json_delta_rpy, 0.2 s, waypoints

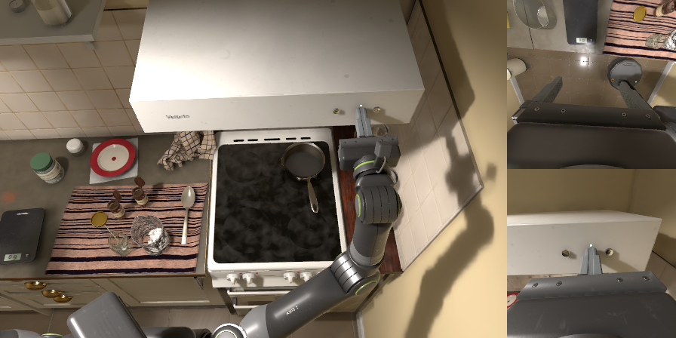R 503 -531 1613, 100 0 0, 0 -100 5, 0. L 394 562 1320, 0 0 -100, 0 -100 0, 110. Camera -21 -336 2293, 51 4 -86, -1 -100 -5

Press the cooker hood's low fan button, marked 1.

{"right": {"position": {"x": 1.4, "y": 0.3, "z": -0.7}, "rotation": {"roll": 0.0, "pitch": 0.0, "yaw": -0.1}}, "left": {"position": {"x": 0.4, "y": 0.1, "z": -0.1}}}
